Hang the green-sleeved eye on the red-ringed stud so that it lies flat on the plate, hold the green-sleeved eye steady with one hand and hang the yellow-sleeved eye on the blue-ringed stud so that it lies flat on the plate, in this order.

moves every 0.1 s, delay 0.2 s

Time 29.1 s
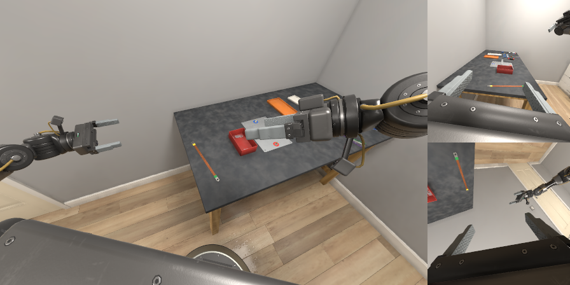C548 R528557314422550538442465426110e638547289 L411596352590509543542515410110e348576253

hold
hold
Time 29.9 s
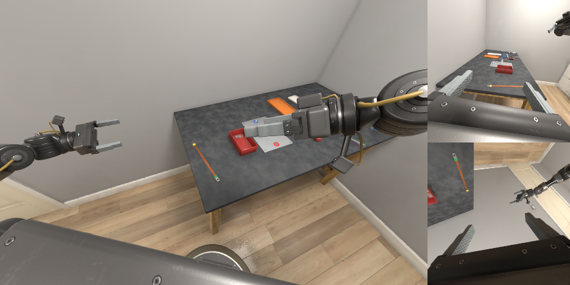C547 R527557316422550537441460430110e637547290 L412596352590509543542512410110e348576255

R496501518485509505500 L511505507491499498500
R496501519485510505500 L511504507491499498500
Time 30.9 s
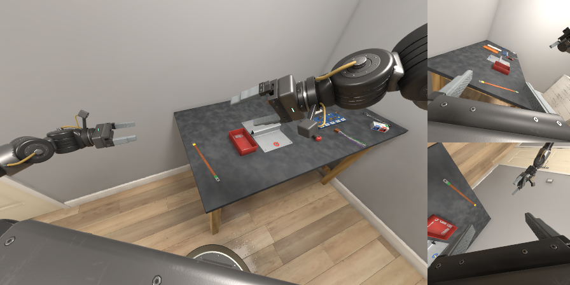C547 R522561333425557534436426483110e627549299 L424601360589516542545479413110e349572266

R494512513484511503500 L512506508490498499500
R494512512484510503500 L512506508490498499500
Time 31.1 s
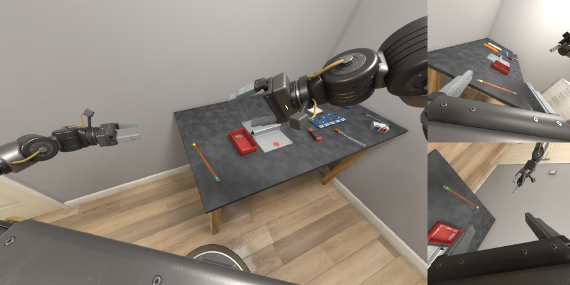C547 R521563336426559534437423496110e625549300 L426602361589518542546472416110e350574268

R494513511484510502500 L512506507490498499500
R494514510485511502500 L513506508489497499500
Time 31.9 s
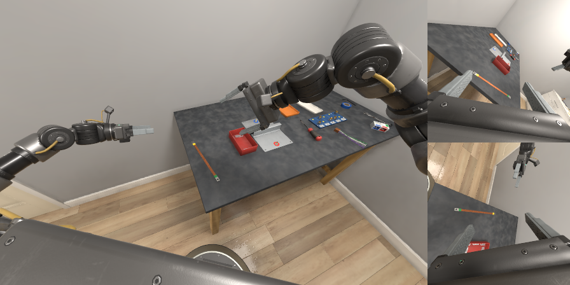C547 R516575344432568527448429548110e616549306 L436608368587528541550448431110e355584278

R492518504486512499460 L512507508490497501460
R492519503486512499460e487498507 L512507508490496501460
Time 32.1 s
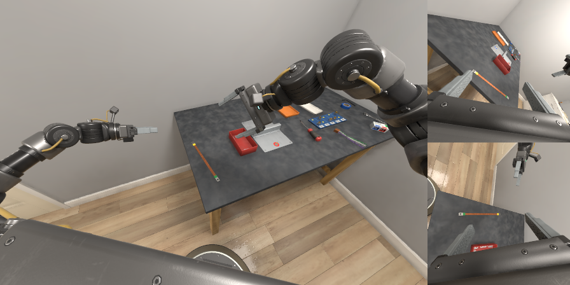C547 R514578345434571525452435559110e613550308 L439609370586531541551443436110e357586281

R492519501486512499460e490493505 L512507508489496501460
R493519500486512499500 L512507508489496501460
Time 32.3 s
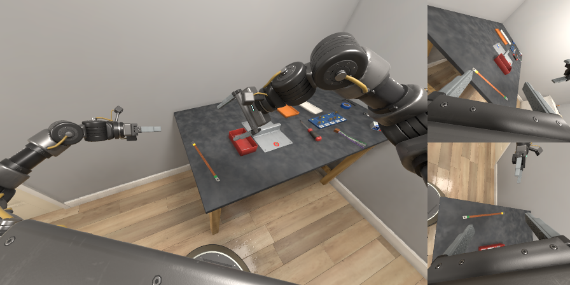C547 R513582346437574523457442569109e610550310 L441611371585535541553439442105e359588284

R493520499486512499460 L512508508489496502460
R493521499486512498460e484500507 L512509508489496502460
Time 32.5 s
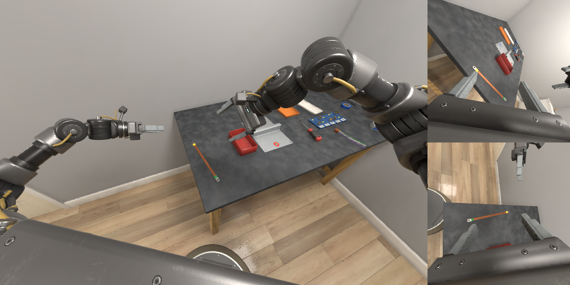C547 R511586346439577521463449578080e608548311 L444612373583538540555434448076e361589287

R493521498486513497464e485494506 L512508508490496502469
R493521497487513497500e485494505 L512508507490496503500
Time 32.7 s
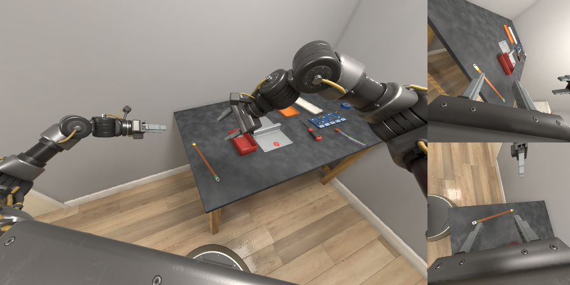C547 R510591346442579518469458586051e605549312 L446614375582542539557431455047e363590290

R493522495487513497500 L512509507489495503500
R493520496487513497500e485500506 L512508508489495503500
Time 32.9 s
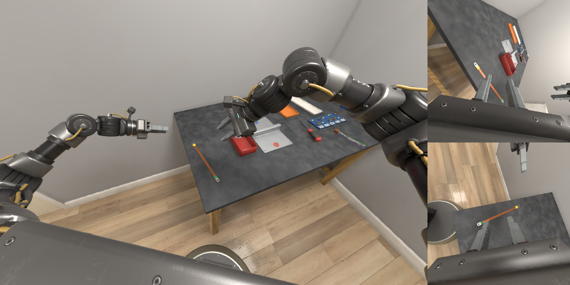C547 R508595345446583515479470593030e602547313 L449615377579548538560429463030e366590294

R494521495487514496500e483497506 L512509508489495504500
R495521494488514495500e483498506 L512510507490495504500
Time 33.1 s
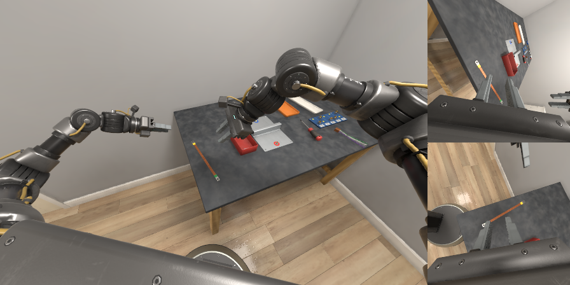C547 R507598344448585513485476596030e599547314 L451617378578551537562428469030e369591298

R495521494489514495500e484500505 L512510506490495504500
R495520494489514495500e484500505 L510509507490495505500
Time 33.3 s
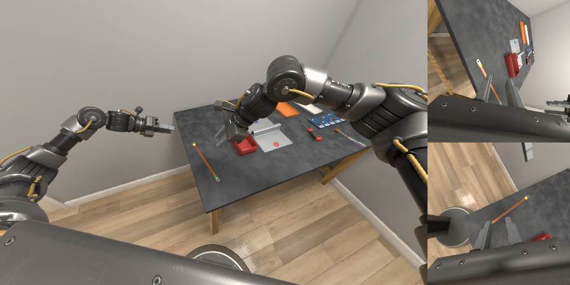C547 R505604343452587510494486599030e595548315 L453620379575556536565427477030e372592302

R496520493490514495500e484498504 L510510507490495505500
R497519494490514495500e484498504 L510508507491494505500
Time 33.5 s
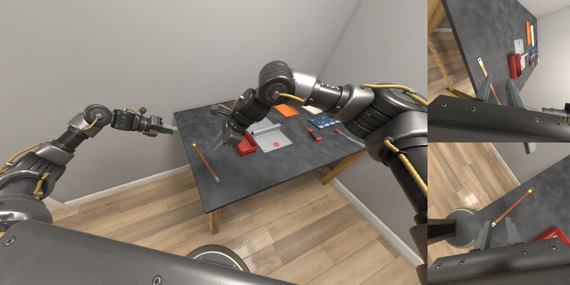C547 R504608342456590508504493600030e592548317 L456622381572560534568428485030e375592306

R497521493491515494500e483502504 L510510506491494506500
R497519493491515494500e482498503 L510509506492495506500
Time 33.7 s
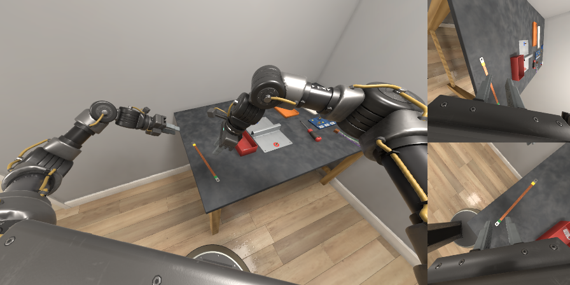C547 R504613341460592505514500599030e589548317 L457625382569565533570429492030e379592309

R498519494492515494500e484498503 L509510506491495506500
R499518494493515494500e483498503 L509509506491495506500e517490519
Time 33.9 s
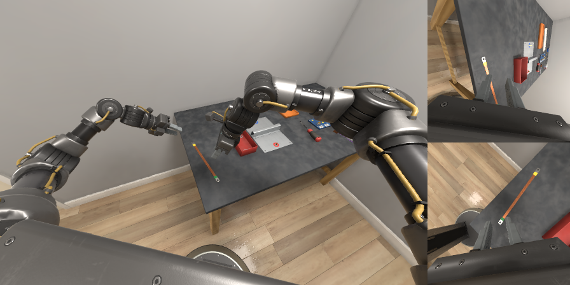C547 R503616339465594504524505597030e585547318 L459625384565570531573432499030e382591313

R499518494493515493500e482497502 L509509506492495507500e515484519
R500518494493516493500e481496502 L509511505492495508500e515486518
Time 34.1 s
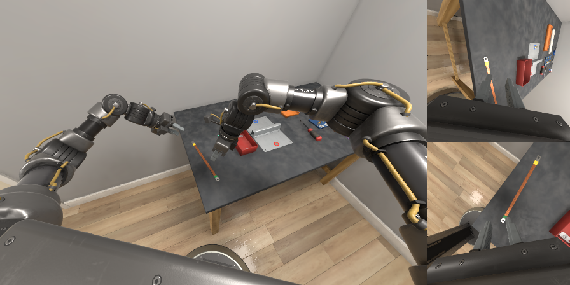C547 R503620338469595502535509593030e582547318 L461628385561574529576435506030e386590317

R500516496494516493500e482498502 L508509506493494508500e516484518
R501517496495516493500e483499501 L507510505492494508500e518483518
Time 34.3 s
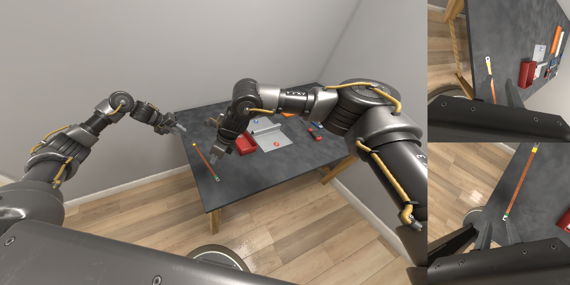C547 R503624337474597501546512588030e578546319 L463630386556579527579440512030e389586321

R501518496496516493500e482498501 L507510505492495508500e519482518
R503517498497517493500e483500501 L507509504493495508500e520482518
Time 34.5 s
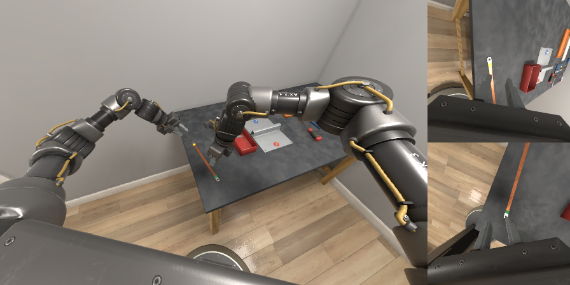C547 R503627336479598500556512582030e574546319 L465632387550583524581445519030e392583324

R503517498497517493500e483505501 L508510504493495509500e524481519
R503517499497517493500e483504501 L507511505493495510500e528482519
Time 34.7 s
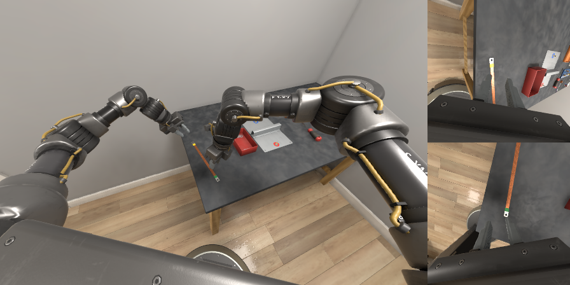C547 R503632336485599500569511572030e571546319 L466634388543588521584452526030e396580328

R503517500498517493500e482501500 L507512505492495511500e533482519
R503517501499516494500e483504500 L507512505492494513500e538481519
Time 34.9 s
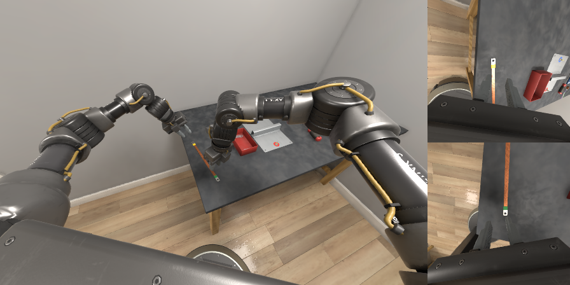C547 R504634336489599499575509565030e567547319 L468636389538591518586458530030e402576332

R503517502500514494500 L507512505492494514500e543479518
R504516502500512495500 L507513505492495514500e549480517
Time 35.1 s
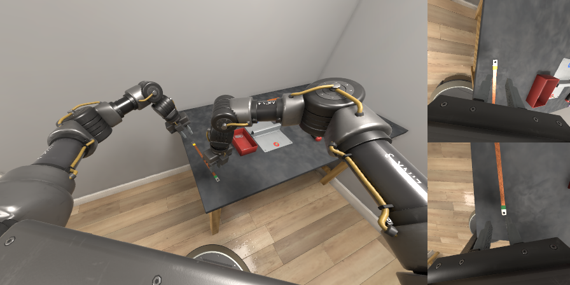C547 R504638336493600499583506556030e564548319 L469639390530594514587467535030e409572335

R503515502500510496500 L506513504492495515500e555483514
R502513501500508497500 L505512503493495515500e557484511
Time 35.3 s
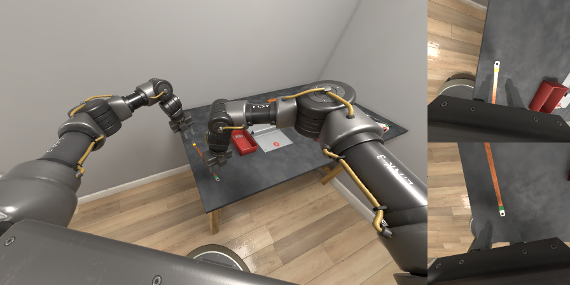C547 R505641336497600499587503549030e561550319 L470642391520597509589478540030e418568339

R502511501500505498500 L505509503494496513500e555488505
R501507501501503499500 L503506503496497509500e544492503
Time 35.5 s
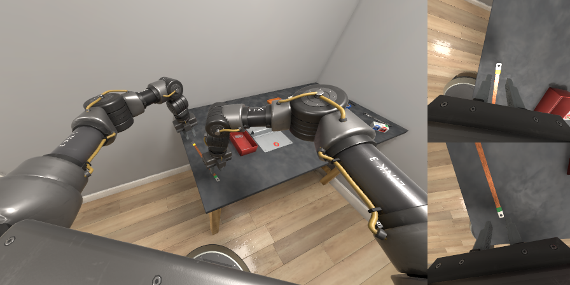C547 R505644337499600499590501543030e559552319 L471645392510599504589489544030e430565341

R500505500 L502504501497499506500e532495500
hold
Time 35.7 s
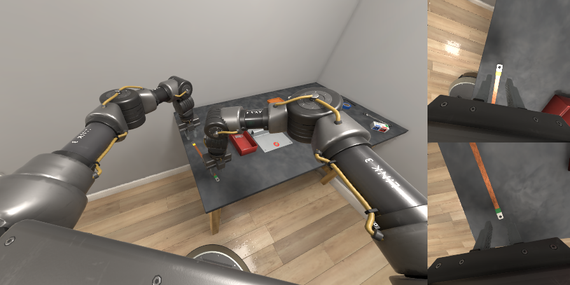C547 R506646337500600500591500541030e559553319 L472646393503600501588497547030e440563342

L500501500500500502500
R500500500
